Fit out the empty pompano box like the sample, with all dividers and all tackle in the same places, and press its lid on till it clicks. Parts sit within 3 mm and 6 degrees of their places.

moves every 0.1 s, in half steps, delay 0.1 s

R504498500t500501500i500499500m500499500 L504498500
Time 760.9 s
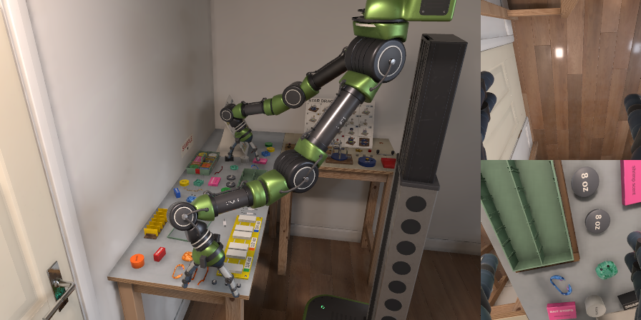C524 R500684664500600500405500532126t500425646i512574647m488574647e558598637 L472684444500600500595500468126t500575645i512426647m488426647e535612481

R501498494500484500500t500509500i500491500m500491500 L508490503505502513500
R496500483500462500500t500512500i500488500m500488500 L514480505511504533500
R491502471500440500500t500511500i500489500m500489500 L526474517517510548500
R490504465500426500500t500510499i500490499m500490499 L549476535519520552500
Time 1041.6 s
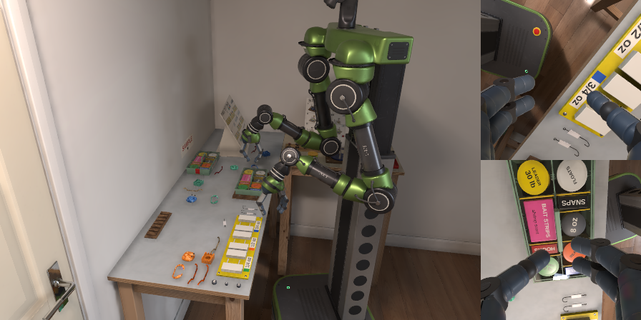C524 R510680651506600499598494480021t500480646i512519646m488519646e601662651 L526694556500600500405500469053t500535645i512466647m488466647e616657521

hold
hold
hold
hold
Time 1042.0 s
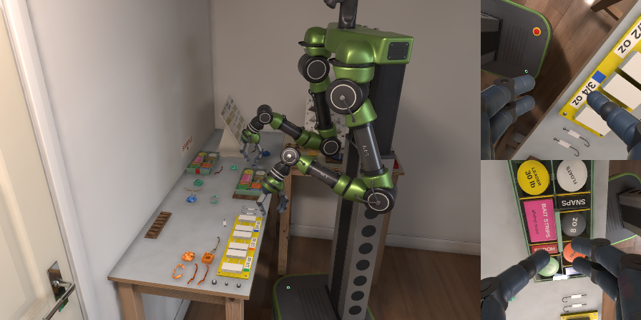C524 R510680651506600499598494480021t500480646i512519646m488519646e601662651 L526694556500600500405500469053t500535645i512466647m488466647e616657521

hold
hold
hold
hold
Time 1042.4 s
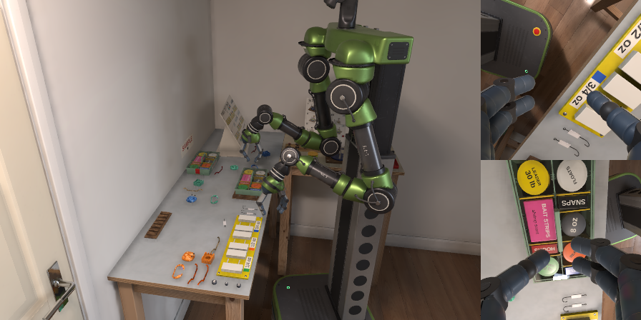C524 R510680651506600499598494480021t500480646i512519646m488519646e601662651 L526694556500600500405500469053t500535645i512466647m488466647e616657521

done
